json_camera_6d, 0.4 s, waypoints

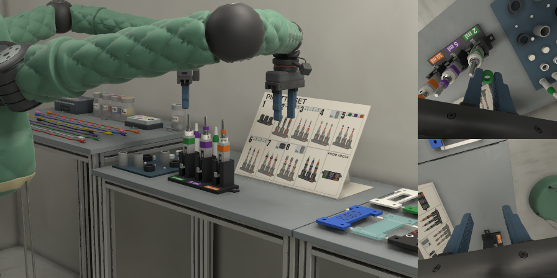R 203 -65 1862, 0 98 21, -71 15 -69, 46. L -75 -113 2235, 0 98 21, 3 -21 98, 16. Camera 591, 0 -98 -20
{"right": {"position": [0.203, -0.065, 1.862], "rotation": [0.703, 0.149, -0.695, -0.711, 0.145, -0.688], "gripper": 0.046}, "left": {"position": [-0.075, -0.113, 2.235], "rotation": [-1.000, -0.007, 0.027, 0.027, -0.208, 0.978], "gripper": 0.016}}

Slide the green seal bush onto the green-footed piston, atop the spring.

{"right": {"position": [0.203, -0.065, 1.862], "rotation": [0.703, 0.149, -0.695, -0.711, 0.146, -0.688], "gripper": 0.046}, "left": {"position": [-0.063, -0.123, 2.207], "rotation": [-1.000, -0.006, 0.027, 0.028, -0.206, 0.978], "gripper": 0.000}}
